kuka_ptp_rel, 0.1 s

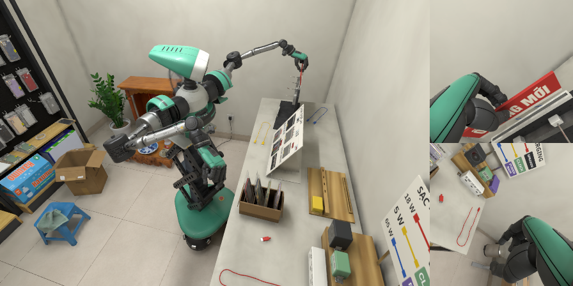R joints 109 73 -82 114 64 -86 18, 496 -353 1217, 11 -45 -89, 98 20 1, 19, tips 15 23 124, 15 71 126, 6 43 74, -10 40 66, -21 39 59. L joints 70 118 -56 76 106 -55 -19, 295 765 1234, 19 19 -96, -90 -35 -24, 0, tips 15 -38 124, 24 -53 126, 6 -53 126, -10 -43 56, -22 -41 51. Torso joints 323. Base. Camera 874 -711 1828, -54 55 -63, 74 67 -5

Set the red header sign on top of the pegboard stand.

R: PTP_REL {A1 0.01, A2 0.08, A3 0.02, A4 0.06, A5 0.02, A6 0.01, A7 -0.01}
R: GRIP(19.5)
L: PTP_REL {A1 0.41, A2 0.19, A3 -0.54, A4 0.24, A5 0.33, A6 0.41, A7 -0.46}
L: GRIP(0.0)
